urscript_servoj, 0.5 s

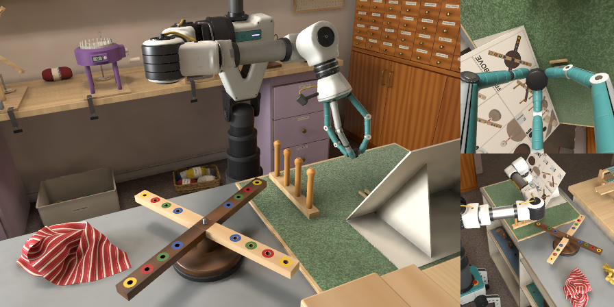R joints 98 25 -92 116 70 -78 -41, 600 71 160, 37 18 -91, -67 73 -13, 26, tips 0 -20 198, 17 10 199, -16 10 199. Torso joints 318. Base. Camera 1261 -475 588, -85 28 -46, 34 94 -6
servoj([1.7025, 0.4405, -1.6045, 2.0300, 1.2268, -1.3678, -0.7092])
rq_move(217)
set_thumb([0.000, -0.020, 0.198])
set_index([0.017, 0.010, 0.199])
set_middle([-0.016, 0.010, 0.199])
set_torso([0.318])
set_base([0.000, 0.000, 0.0000])

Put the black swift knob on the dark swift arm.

servoj([1.8046, 0.7590, -1.6331, 2.1429, 1.3139, -1.4047, -1.4408])
rq_move(238)
set_thumb([0.000, -0.001, 0.192])
set_index([-0.007, -0.005, 0.189])
set_middle([0.007, -0.006, 0.188])
set_base([0.000, 0.000, -0.0002])
